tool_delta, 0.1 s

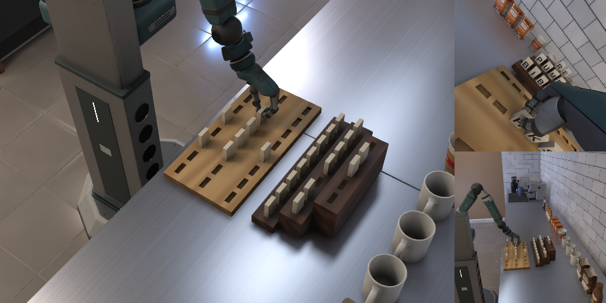R 66 1176 1140, -6 100 -7, 80 0 -59, 7, tips 15 36 124, 24 58 125, 7 58 125. Base. Camera 2099, -2 76 65, 100 2 0

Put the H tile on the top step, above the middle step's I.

R499500489500500500493t502515494i499493497m499493497 B500500500
